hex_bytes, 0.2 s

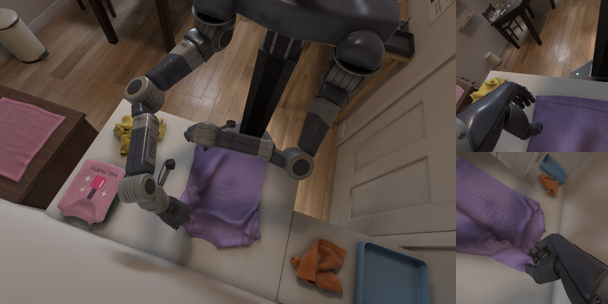R -115 743 112, -19 98 9, 88 21 -43, 3, tips 17 40 123, 21 58 125, 4 57 125, -12 53 122, -27 55 109. L -51 778 387, 6 99 -11, 49 -13 -86, 43, tips 15 -18 125, 21 -76 126, 4 -76 125, -12 -77 121, -27 -79 109. Base. Camera 1615, 7 91 41, 100 -7 0

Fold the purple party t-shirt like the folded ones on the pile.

800800800800800800FFF8008008008008008008008008008008008008008008007EA7E281A85D7E39A58D8800800800800800800800800800800800800800800800800800800
